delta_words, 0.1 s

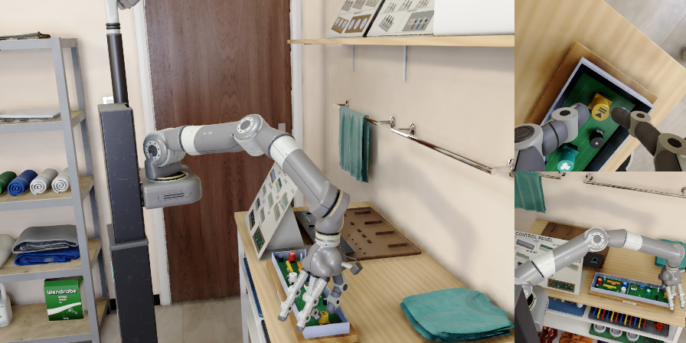R 144 664 1136, -6 100 -5, -77 -7 -64, 26, tips 0 -26 176, 30 113 165, 0 23 178, -30 114 166. Base. Camera 738, -1 26 97, 100 4 0

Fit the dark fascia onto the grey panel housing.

R left 1 up 36 away 2 ccw 1 open 1t500501500i500509494m500500500r500510493 B500500500
